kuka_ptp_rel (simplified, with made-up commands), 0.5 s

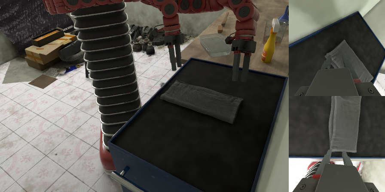R joints -16 33 -31 -1 -8 -28 30, 459 335 1063, 26 5 -97, 72 -67 16, 36. L joints 84 23 -23 8 17 -31 -21, 621 534 1065, 52 -25 -82, 20 -90 39, 36. Torso joints 817. Camera 1240 143 1533, -79 4 -61, 13 99 -10

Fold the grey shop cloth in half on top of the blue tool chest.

R: PTP_REL {A1 8.30, A2 0.52, A3 -4.01, A4 0.74, A5 1.94, A6 -0.83, A7 -0.58}
L: PTP_REL {A1 0.78, A2 -0.50, A3 -1.18, A4 1.48, A5 -1.82, A6 -1.58, A7 2.02}
